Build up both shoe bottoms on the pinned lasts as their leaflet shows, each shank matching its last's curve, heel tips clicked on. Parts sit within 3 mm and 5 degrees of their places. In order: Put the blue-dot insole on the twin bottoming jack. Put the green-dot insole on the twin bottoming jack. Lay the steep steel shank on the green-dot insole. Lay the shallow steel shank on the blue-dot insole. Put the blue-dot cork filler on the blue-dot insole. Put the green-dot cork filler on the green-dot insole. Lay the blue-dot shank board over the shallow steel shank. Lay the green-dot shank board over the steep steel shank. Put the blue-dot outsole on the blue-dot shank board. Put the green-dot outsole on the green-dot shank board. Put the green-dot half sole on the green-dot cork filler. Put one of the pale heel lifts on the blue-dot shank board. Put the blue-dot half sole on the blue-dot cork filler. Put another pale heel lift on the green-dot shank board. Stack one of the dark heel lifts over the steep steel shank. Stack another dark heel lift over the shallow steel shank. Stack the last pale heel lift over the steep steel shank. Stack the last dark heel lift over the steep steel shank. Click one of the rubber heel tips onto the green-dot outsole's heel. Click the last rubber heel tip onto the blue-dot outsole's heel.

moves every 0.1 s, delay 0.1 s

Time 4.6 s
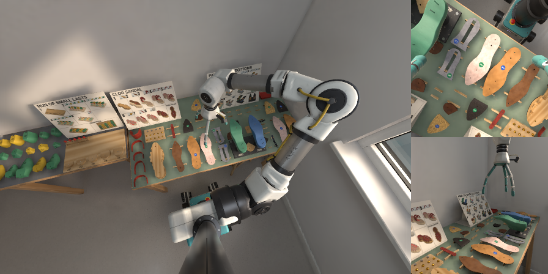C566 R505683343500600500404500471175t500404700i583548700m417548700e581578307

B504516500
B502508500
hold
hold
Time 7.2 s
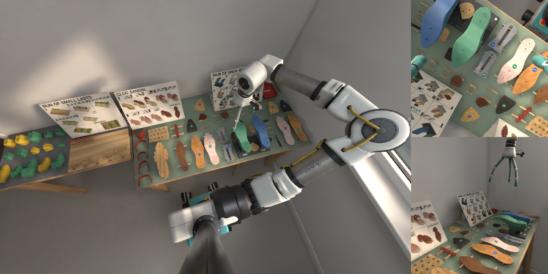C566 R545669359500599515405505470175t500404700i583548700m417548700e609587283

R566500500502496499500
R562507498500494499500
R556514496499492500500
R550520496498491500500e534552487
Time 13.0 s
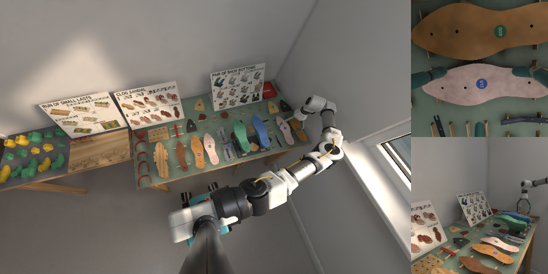C566 R651752382496600503466502406113t500437700i554531700m446531700e628659295

hold
hold
R498497498
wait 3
R501504504499497501500
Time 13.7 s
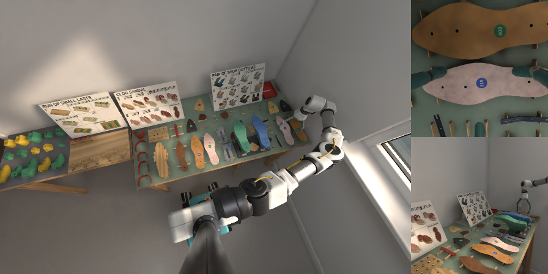C566 R651752382496600503466502406113t500437700i554531700m446531700e628659295

R503510509498495501500
R502518509
R500521504499497500500
R499520499
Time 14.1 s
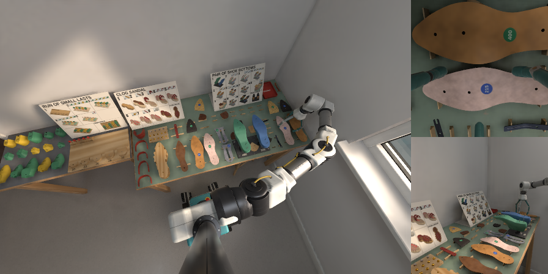C566 R652757385495600501470499405113t500437700i555531700m445531700e624665301

R499517497
R499511497
hold
hold
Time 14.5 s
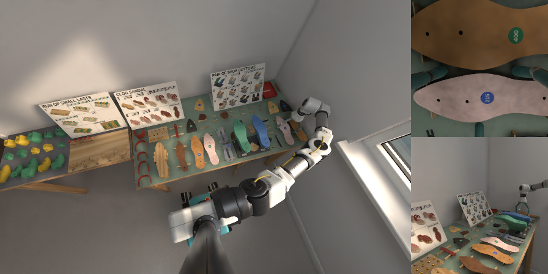C566 R652763385495600501471500404113t500437700i554531700m445531700e623667302

Rt500502500i498499500m502499500
Rt500508500i493496500m507496500
Rt500511500i490494500m510495500
Rt500503500i498499500m502499500
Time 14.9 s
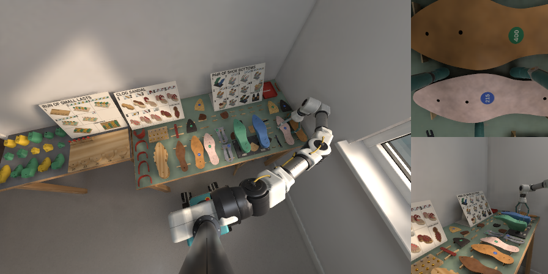C566 R652763385495600501471500404097t500445700i548528700m452527700e623667302

Rt500501500i498499500m502499500
Rt500502500i498499500m503498500
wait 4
R499496498
R499495498
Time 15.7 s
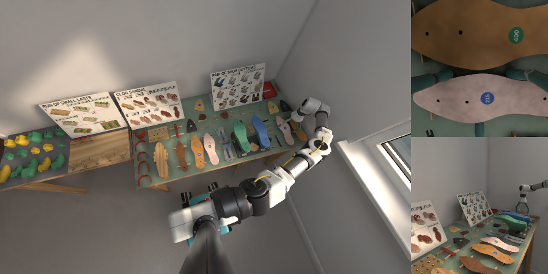C566 R652762385495600501471500404094t500447700i546527700m454527700e623667302

R499493498
R498487498
R498479498
R499465498
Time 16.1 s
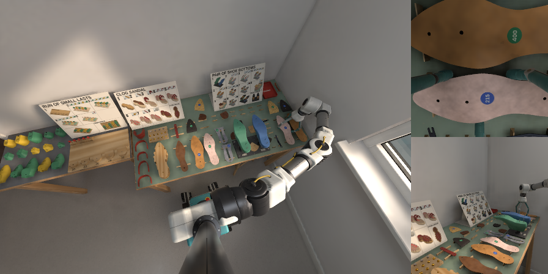C566 R652759385495600501471500404094t500447700i546527700m454527700e624665301

R498454498
R494444497
R487441496
R473448493
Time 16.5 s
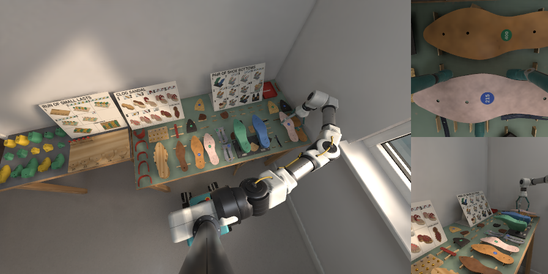C566 R651742384495600502471500404094t500447700i546527700m454527700e627658297

R459459490
R447474487500500500500i498500500
R440484486
R436491485
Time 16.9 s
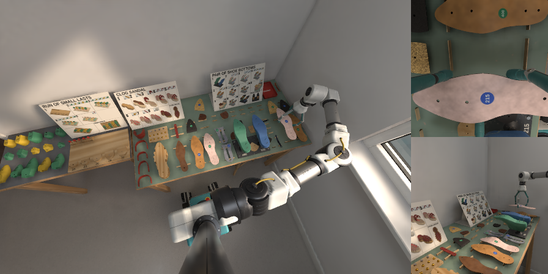C566 R635731381496600502471501404094t500447700i546527700m454527700e631652290

R435492486500500501500
R435492486
R436492486501500501500
R440493486
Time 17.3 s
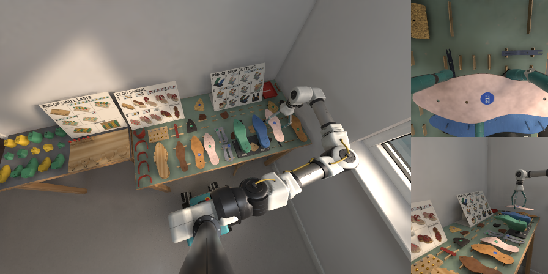C566 R612729377496600503471501404094t500447700i546527700m454527700e632650287

R447495487
R460502491
R474509494
R487509497
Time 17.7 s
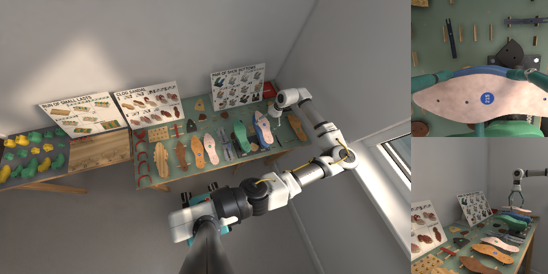C566 R597729374496600503471502404094t500447700i546527700m454527700e632651288

hold
hold
Rm502499500
hold
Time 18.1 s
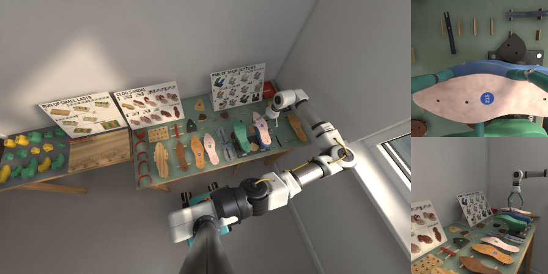C566 R596731374495600503471501404094t500447700i546527700m454527700e632651288

hold
hold
R500498498
Ri499499500
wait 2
R502503501
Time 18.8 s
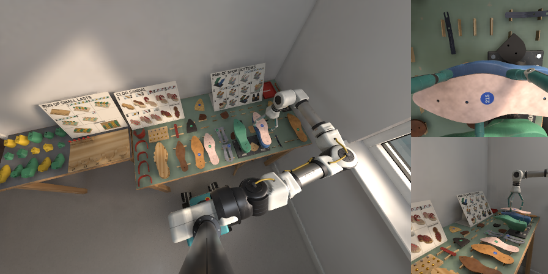C566 R596731374495600503471501404094t500447700i546526700m454527700e632651288

R505506502
R505506502
hold
R500503499
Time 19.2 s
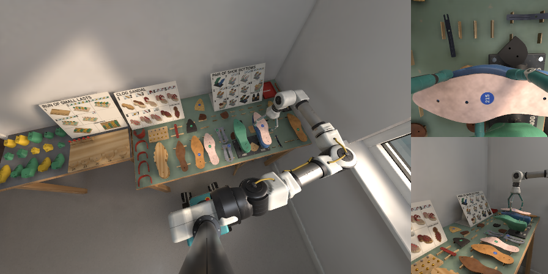C566 R598733375495600503471501404094t500447700i546526700m454527700e631651288

R499506499
R499510499
R499512499
R499513499i498500500
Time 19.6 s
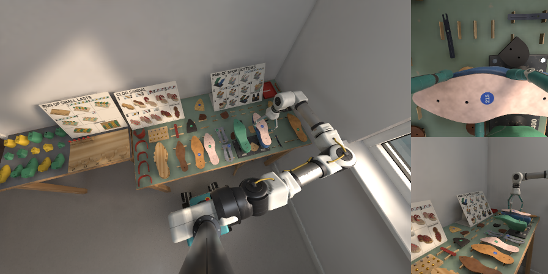C566 R598736375495600503471501404094t500447700i546526700m454527700e631652289

R499513499
R499509499
hold
Ri497501500
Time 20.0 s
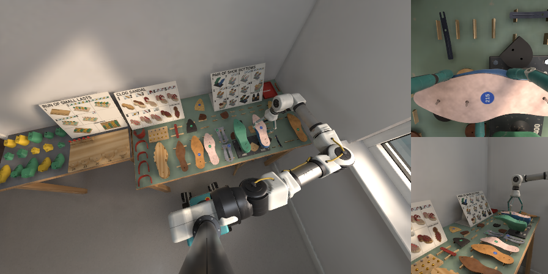C566 R598740375495600503471501404095t500447700i547526700m453528700e631653289

Rt500500499
hold
Ri498500500m502498500
Rt500500501i499500500m501499500
Ri501500500m499500500
Rt500499500i501501500m499501500
Rt500498500i501502500m498501500
Rt500497500i502502500m498501500
Rt500495500i504503500m496502500
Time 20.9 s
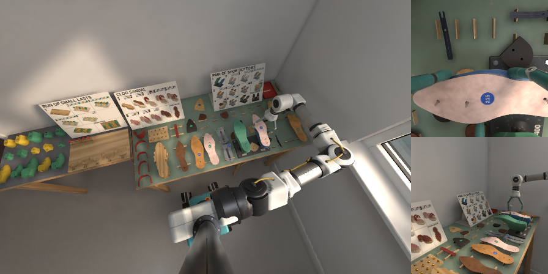C566 R598740375495600503471501404101t500444700i550528700m450529700e631653289

Rm498501500
Ri501501500
Rt500499500
R499495499
R499482499
R499467498t500497500i502502500m497501500
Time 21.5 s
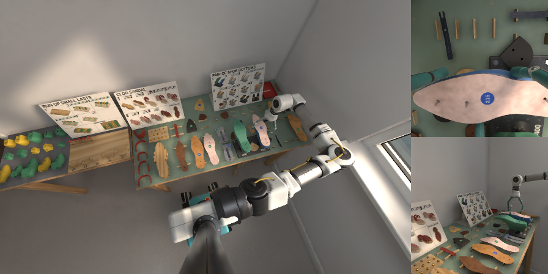C566 R598740375495600503471501404108t500440700i552530700m448530700e631652289

R497457497
R492458496500498499500
R480471492500489499500
R468486488501478498500
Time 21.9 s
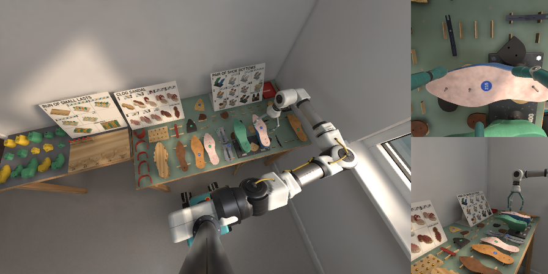C566 R596727374496600503472502404113t500437700i554531700m446531700e631651288

R455496483502466498500
R449500481504458498500
R448501480504453497500
R451501481504452497500
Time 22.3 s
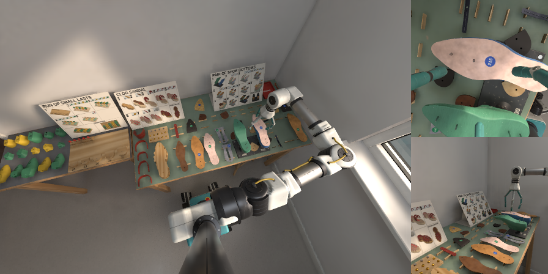C566 R581725369497600505513505401113t500437700i554531700m446531700e631652290

R454501482503452496500e495506512
R456501484503452496500e495506513
R458501484503452496500e493505514
R459501484503452496500
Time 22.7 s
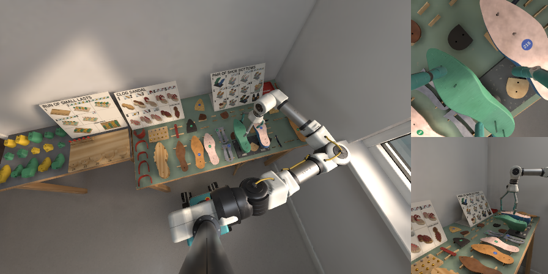C566 R566726364498600508566507425113t500437700i554531700m446531700e629655295

R460501484502452495500
R460501485502452495500
R460501485502452494500
R461500485503452494500
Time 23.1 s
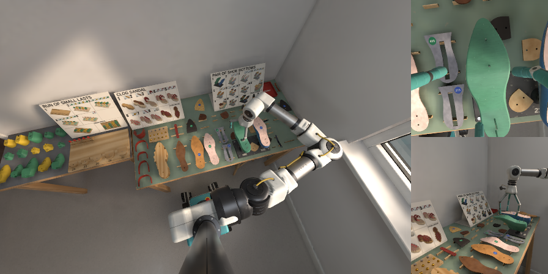C566 R552727359499600510597503475113t500437700i554531700m446531700e625658302

R461500485503452494500
R460500485502452494500
R458501489502453493500e479510527
R455501493502453493500e473511531
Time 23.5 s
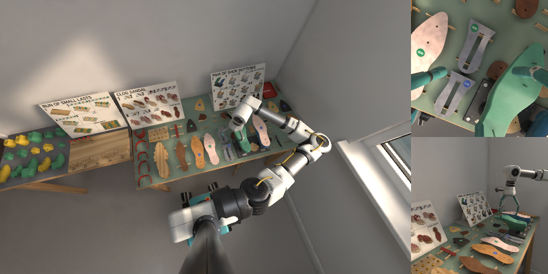C566 R538727354500599513594496533113t500437700i554531700m446531700e618663312

R452501495502453493500e469511533
R450501493501452492500e464510535
R450501491501452492500e462509533
R451503488501454492500
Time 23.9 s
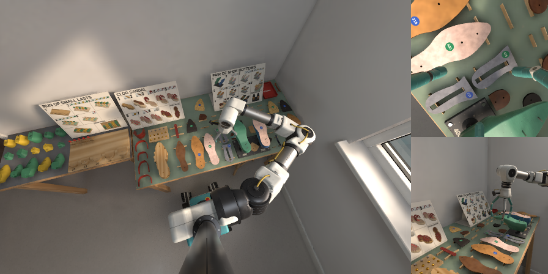C566 R522728353501599515559487579113t500437700i554531700m446531700e605667325

R454508486501462493500
R460517483501472495500
R471533482501484497500
R483547482
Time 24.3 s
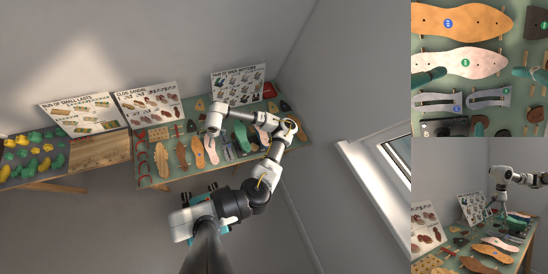C566 R507733348502599517519483597113t500437700i554531700m446531700e592672333

R496551483
R502544485
R504528490
hold
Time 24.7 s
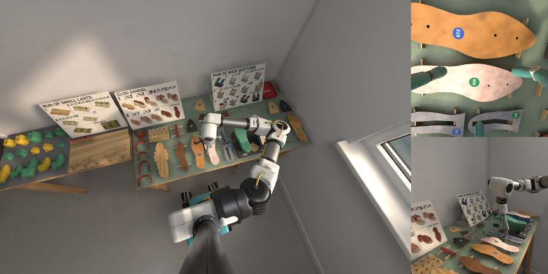C566 R505749343503599517515483597113t500437700i554531700m446531700e592679331

hold
R499499499
hold
R499501499
R498510501498501499500
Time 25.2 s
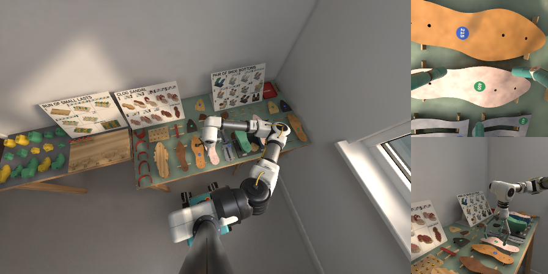C566 R506751343502599517516483597113t500437700i554531700m446531700e592679331

R497521502497502498500
R497526502497502498500
R497524501
R499514499
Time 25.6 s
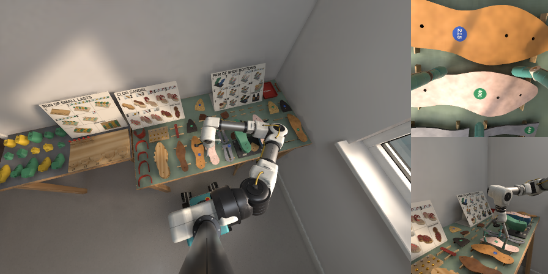C566 R505760343505599514517486598113t500437700i554531700m446531700e590683331

hold
hold
R499499499t500503500i498499500m502499500
Rt500508500i493496500m507496500
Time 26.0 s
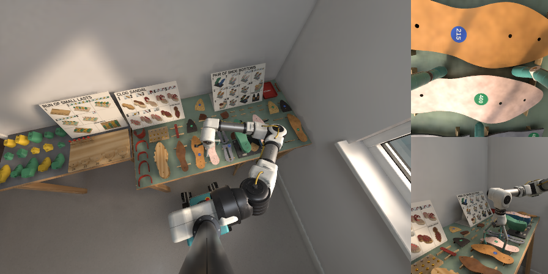C566 R505761343504599514517486597112t500438700i554531700m446531700e590683331

Rt500512500i490494500m510494500
Rt500511500i490494500m510494500
Rt500502500i498499500m502499500
Rt500499500i499500500m501500500
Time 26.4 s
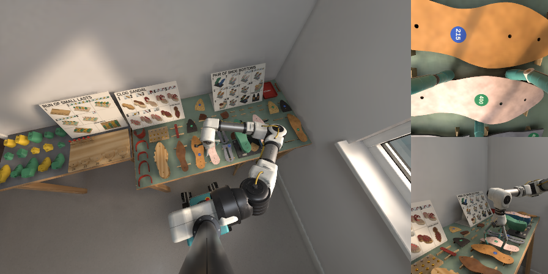C566 R505761343504599514517486597090t500450700i545525700m455526700e590683331

hold
Rt500502500i497499500m503499500
hold
Ri498499500
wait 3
R500498499
R500496499
R499494499
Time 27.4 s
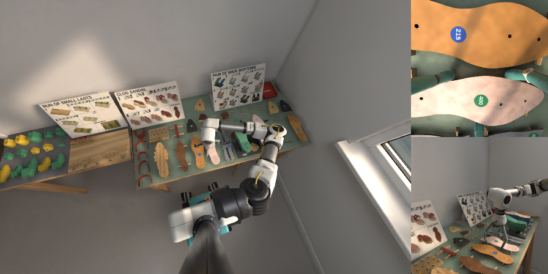C566 R505761343504599514517486597089t500450700i545525700m455526700e590683331

R499487499
R499479499
R499466499
R501455500
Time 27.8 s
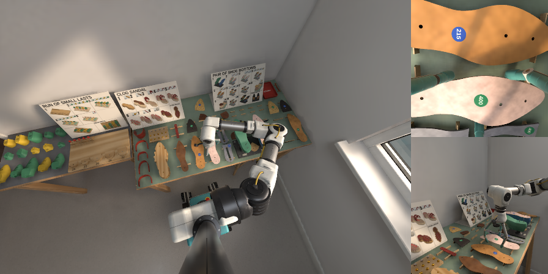C566 R505755343504599514517486597089t500450700i545525700m455526700e590681331

R508448504
R519448511
R534457518
R546467523501501500500
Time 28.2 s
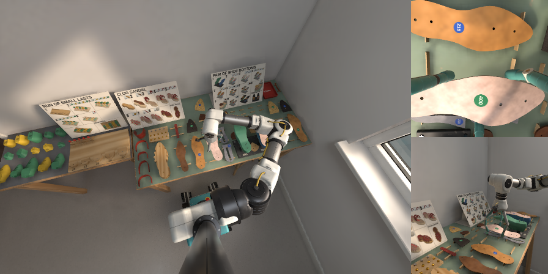C566 R511737347504599514517485597089t500450700i545525700m455526700e596672331

R555475524502501500500
R558477521
R560478517502500500500
R559478513502500500500
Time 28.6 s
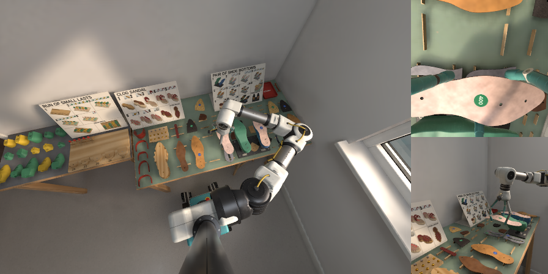C566 R531729355504599516518484597089t500450700i545525700m455526700e613664318

R559479510
R556480508502500499500
R548486508
R538493508
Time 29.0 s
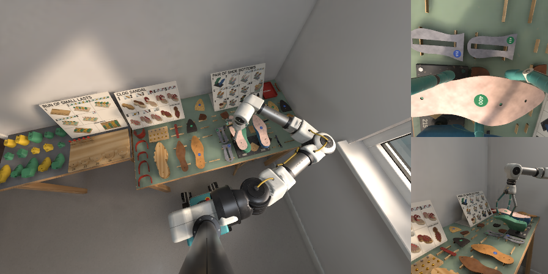C566 R550723359504598518518482597089t500450700i545525700m455526700e625656303

R524506506
R513514504501500500500
R505514501
hold
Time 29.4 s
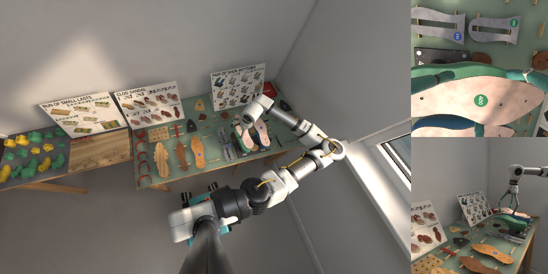C566 R557726361504598519518481597089t500450700i545525700m455526700e628655298

hold
R499499498
hold
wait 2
R499501499497501504500
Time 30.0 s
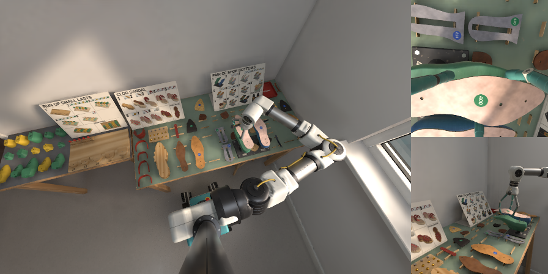C566 R557727361504598519518481597089t500450700i545525700m455526700e628655297

R499503499495502507500
R500503499
R500502499498501503500
R499504499
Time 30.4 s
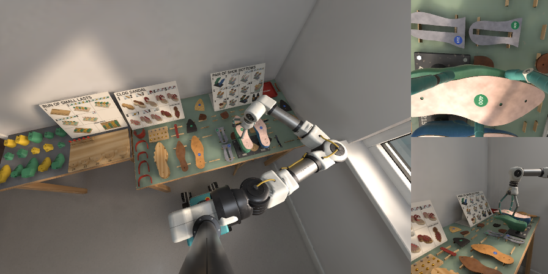C566 R557728361498599514521486597089t500450700i545525700m455526700e628654296

R499508499
R499513499
R499515499
R499512498
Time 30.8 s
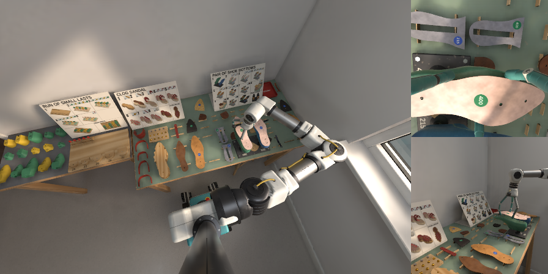C566 R557733361498599514521487597089t500450700i545525700m455526700e628655296

hold
hold
hold
hold
Rt500499500i500501500m501500500
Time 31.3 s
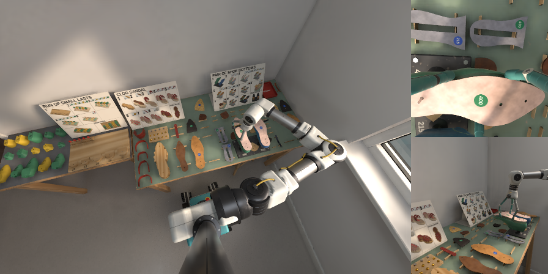C566 R557734361498599514521486597089t500450700i545525700m455526700e628655296

Rt500495500i503502500m498502500
Rt500493500i505503500m496503500
Ri504503500m496503500
hold
